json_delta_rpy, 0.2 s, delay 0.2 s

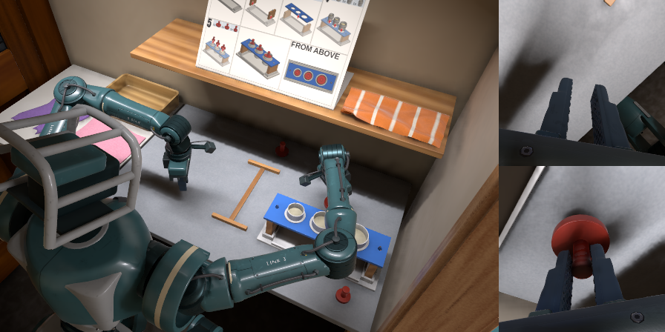R 565 -406 79, 19 -17 -97, 64 77 -1, 19. L 361 1 135, -1 0 -100, -90 -43 0, 20. Base. Camera -222 -481 1012, 62 29 -73, 45 -89 3

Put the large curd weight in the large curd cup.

{"right": {"position": {"x": -23.5, "y": -17.1, "z": 31.1}, "grip": 0.00}}
